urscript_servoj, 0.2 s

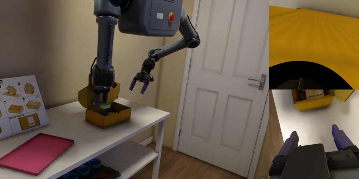R joints -15 61 -24 106 -54 -3 5, 251 -277 161, -1 56 -83, 100 1 0, 90. L joints -9 9 -40 101 -11 -88 52, 270 36 122, 0 1 -100, -1 -100 -1, 49. Torso joints 689. Base. Camera -756 1009 610, 60 -75 -26, -76 -64 9
servoj([-0.2549, 1.0643, -0.4117, 1.8425, -0.9478, -0.0568, 0.0893]) # right
rq_move(10) # right
servoj([-0.1646, 0.1582, -0.6974, 1.7630, -0.1997, -1.5367, 0.9056]) # left
rq_move(122) # left
set_torso([0.689])
set_base([0.000, 0.000, 0.0000])

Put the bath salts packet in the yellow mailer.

servoj([-0.1591, 0.1608, -0.7056, 1.7416, -0.1942, -1.5167, 0.9122]) # left
rq_move(147) # left
set_base([0.000, 0.000, -0.0001])
